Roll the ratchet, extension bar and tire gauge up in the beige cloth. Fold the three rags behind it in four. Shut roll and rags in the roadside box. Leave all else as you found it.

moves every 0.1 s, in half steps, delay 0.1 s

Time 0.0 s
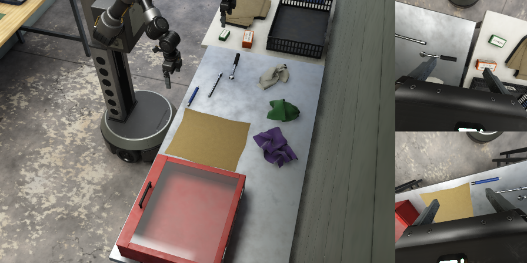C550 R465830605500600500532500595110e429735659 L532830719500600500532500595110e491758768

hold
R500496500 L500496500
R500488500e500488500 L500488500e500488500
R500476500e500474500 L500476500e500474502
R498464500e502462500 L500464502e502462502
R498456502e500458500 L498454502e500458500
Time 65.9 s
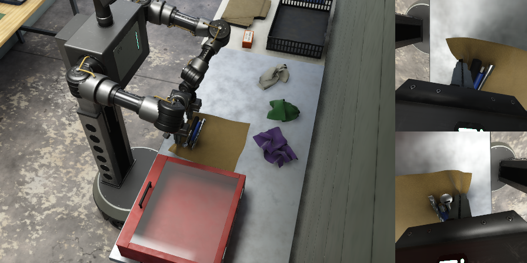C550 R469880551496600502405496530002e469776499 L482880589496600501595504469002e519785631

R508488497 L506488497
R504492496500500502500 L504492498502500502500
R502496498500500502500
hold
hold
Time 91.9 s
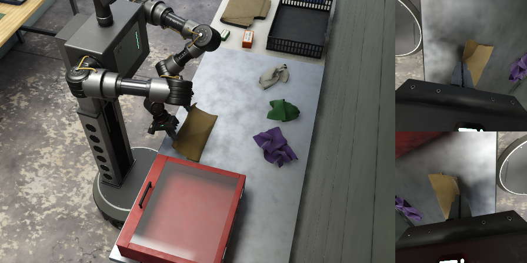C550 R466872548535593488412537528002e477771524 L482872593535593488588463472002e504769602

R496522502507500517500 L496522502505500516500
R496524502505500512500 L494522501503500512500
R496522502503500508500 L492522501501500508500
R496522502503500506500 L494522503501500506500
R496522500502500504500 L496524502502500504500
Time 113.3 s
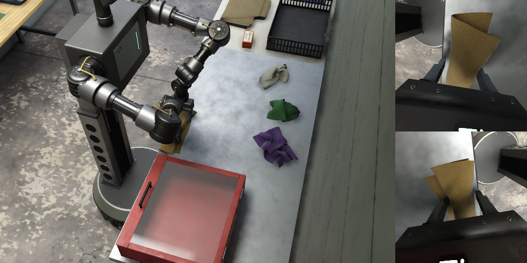C550 R461884556504599513405500532067e465785494 L472884588496599487595500468072e518784629

hold
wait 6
R500490500500500500504 L500492500
R500478500 L500480500
R500468500 L500468500
R500464500500500500484 L498464502500500500487
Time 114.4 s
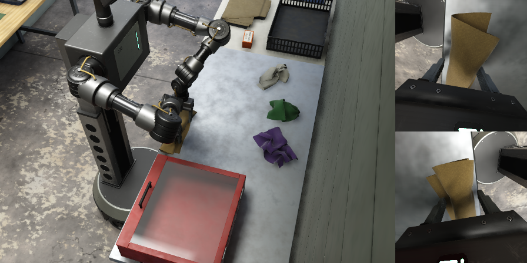C550 R461882556504599513405500532074e465783493 L472882588496599487595500468076e519782629

R500470500 L498470502502500500500e503466492
R500480500498500500466 L498480502504500500471
R496490500496500502500 L498490500504500498500
R494496501494500501467 L494496501504500498475
R492498503494500501500 L492498503504500498500
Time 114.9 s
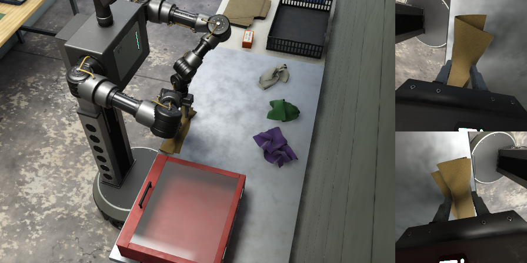C550 R461875556504599512405500532041e466778494 L472875589496599488595500468043e518776627

R492498505496500502482 L490498503504500498480
R490498503496500502500 L490498503504500498500
R490498503496500502492 L488498503504500498490
R492500503 L492500503
R494500501 L494500501502500500500
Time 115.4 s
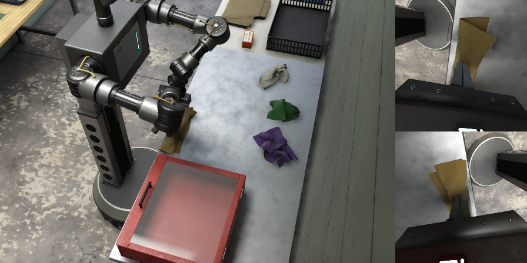C550 R458875557503600507405500532000e469777500 L469875589498600492595500468000e516775622

R496502502498500500500 L498502502
R498504500 L498504500
R498508498 L500508502
R498510496 L500510500
R498510496 L500510500
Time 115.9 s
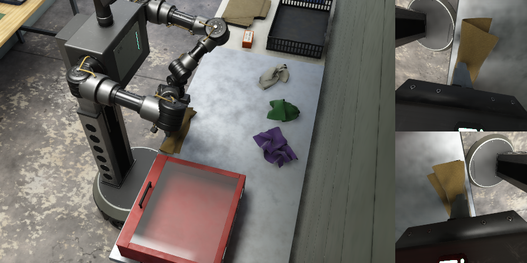C550 R457876557503600506405500532000e469777501 L469876590498600493595500468000e516776621

R498510496 L500510502
R498510498e500502498 L500510502
R500508498 L500508502
R500506498 L500506502
L500504500
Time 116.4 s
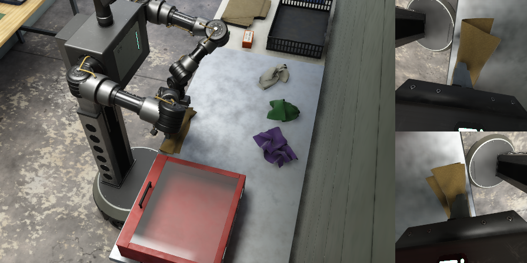C550 R457878556503600506405501532000e469779500 L469878590498600493595500468000e516778621

L500502500
hold
R500502500
L500500500
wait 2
R502502498 L502502498
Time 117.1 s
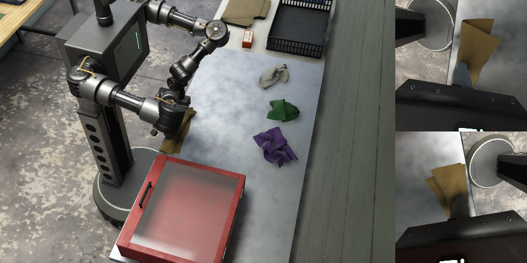C550 R457879556503600506405501532000e469779500 L469879590498600493595500468000e516779622

R506504499 L506504499
R510504497 L510504497
R514504495 L514502495
R517504493 L517502493
R517504493 L517504493
